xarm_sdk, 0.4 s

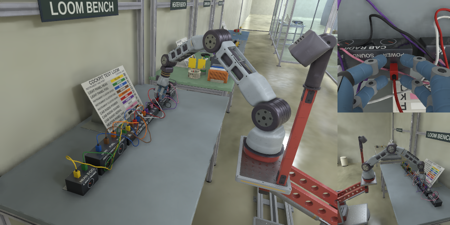R 924 -335 92, 22 1 -98, 0 100 1, 19, tips 18 -17 147, 18 18 147, -18 17 146, -18 -17 147. Base. Camera 420 1015 679, 28 -86 -44, -94 -33 4
arm.set_servo_cartesian([923.7, -335.2, 92.3, 179.6, 12.7, 179.7])
arm.set_gripper_position(129)
arm.move_thumb(18.4, -17.5, 146.6)
arm.move_index(18.4, 17.6, 146.7)
arm.move_middle(-18.4, 17.3, 146.2)
arm.move_ring(-18.4, -17.3, 146.8)
base.move(0.0, 0.0, 0.0)

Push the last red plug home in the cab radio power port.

arm.set_servo_cartesian([923.8, -335.5, 84.6, 180.0, -2.6, 179.8])
arm.move_thumb(18.4, -17.1, 146.6)
arm.move_middle(-18.4, 18.2, 146.8)
arm.move_ring(-18.4, -17.5, 146.7)
